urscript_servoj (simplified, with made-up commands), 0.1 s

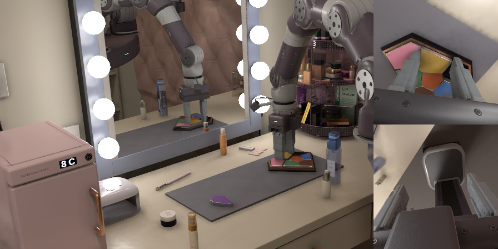R joints -38 9 16 100 0 55 38, 349 38 285, 0 0 -100, 0 -100 0, 94. L joints 23 52 22 72 0 34 -145, 492 377 35, 0 0 -100, 85 -52 0, 47. Torso joints 689. Base. Camera -1017 428 640, 94 14 -32, 13 -99 -7
right: servoj([-0.6653, 0.1644, 0.2719, 1.7536, -0.0006, 0.9526, 0.6657])
right: rq_move(0)
left: servoj([0.4092, 0.8993, 0.3846, 1.2520, -0.0040, 0.6018, -2.5288])
left: rq_move(127)
set_torso([0.689])
set_base([0.000, 0.000, 0.0000])

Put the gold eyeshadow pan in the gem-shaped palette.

left: servoj([0.4105, 0.9004, 0.3844, 1.2514, -0.0029, 0.6029, -2.5311])
left: rq_move(99)
set_base([0.000, 0.000, -0.0003])
